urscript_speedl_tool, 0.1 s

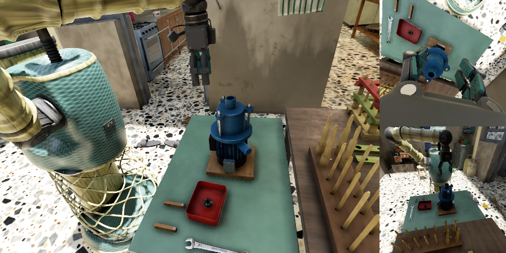R 7 243 622, 0 100 0, 13 0 99, 74. Camera 597, -7 57 82, 99 13 0

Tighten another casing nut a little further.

speedl(in_tool([0.152, -0.069, -0.054, 0.03, 0.07, -0.89]), a=5)
rq_move(46)
